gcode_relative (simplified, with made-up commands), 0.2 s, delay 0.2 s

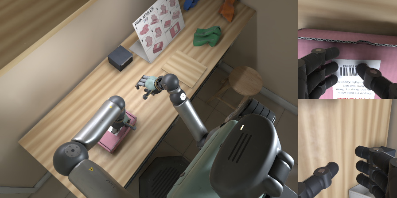R 529 -210 1008, 56 8 -83, 82 11 56, 24, tips 0 -22 145, 23 20 147, 0 20 147, -23 20 146. L 496 12 911, 0 0 -100, -12 99 0, 25, tips 0 22 145, 23 -20 147, 0 -21 147, -23 -21 147. Base. Camera 214 185 1999, 23 -33 -91, -75 -66 5

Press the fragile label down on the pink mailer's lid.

T1 G91 G1 X0.0 Y0.0 Z0.0 A0.0 B0.0 C0.0 S24.0
T2 G91 G1 X0.7 Y0.0 Z3.3 A0.0 B0.0 C0.0 S25.2
